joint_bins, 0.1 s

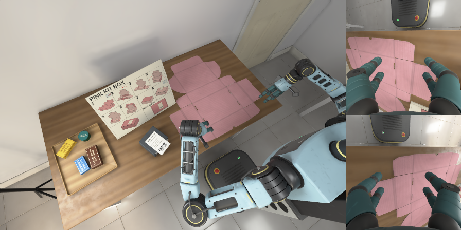R joints 26 61 -19 128 91 -94 -39, 372 -190 112, 0 42 -91, 0 91 42, 86, tips 19 -51 131, 19 52 131, -19 52 131, -19 -52 131. L joints 6 66 4 123 95 -97 -54, 373 272 113, 0 -43 -91, 0 91 -43, 86, tips 19 50 131, 19 -52 131, -19 -52 131, -19 52 131. Torso joints 631. Base. Camera 225 535 898, 36 -21 -91, -48 -88 1

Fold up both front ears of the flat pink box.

127 128 128 128 128 128 128 153 128 130 128 128 126 128 128 126 128 128 130 128 127 128 129 128 128 128 127 152 128 126 128 128 130 128 128 130 128 128 126 128 128 128 128 128
